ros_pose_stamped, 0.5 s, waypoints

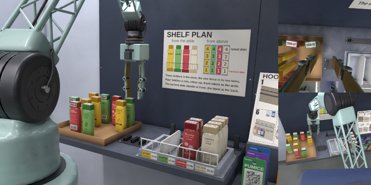R 819 204 204, -1 -1 -100, -9 -100 2, 62. Base. Camera -309 -500 453, 84 51 -18, 52 -86 2
pose: {position: {x: 0.8189, y: 0.2042, z: 0.2035}, orientation: {x: 0.999, y: -0.046, z: -0.005, w: 0.008}}
gripper: {position: 0.0617}
base: {forward: 0.0000, left: 0.0000, turn_left: 0.000}

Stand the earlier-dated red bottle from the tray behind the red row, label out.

pose: {position: {x: 0.8716, y: 0.3465, z: 0.2025}, orientation: {x: 0.999, y: -0.054, z: 0.001, w: -0.001}}
base: {forward: -0.0001, left: 0.0000, turn_left: 0.000}
